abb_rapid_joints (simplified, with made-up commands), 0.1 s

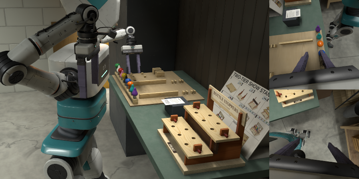R joints 28 121 28 121 150 -115 46, 180 -320 371, 0 0 -100, 0 -100 0, 128. L joints 97 125 -83 102 115 -101 -81, 199 539 148, 19 -39 -90, -90 -44 1, 52. Torso joints 386. Base. Camera 505 -1325 786, -15 92 -37, 99 17 2
T_ROB_R: MoveAbsJ [27.6,120.9,28.3,120.8,150.2,-115.2,45.9], v10, fine, tool0;
T_ROB_R: g_MoveTo 128.0;
T_ROB_L: MoveAbsJ [96.8,124.9,-83.0,102.1,115.0,-100.8,-81.3], v10, fine, tool0;
T_ROB_L: g_MoveTo 52.3;
Set_torso [385.7];
Set_base [0.0,0.0,0.0];

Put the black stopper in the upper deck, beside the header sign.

T_ROB_R: MoveAbsJ [27.5,121.1,28.4,120.6,150.2,-115.2,45.8], v10, fine, tool0;
T_ROB_L: MoveAbsJ [92.9,127.4,-83.2,96.1,117.3,-100.9,-90.9], v300, fine, tool0;
Set_torso [384.7];
Set_base [0.2,-0.1,0.0];
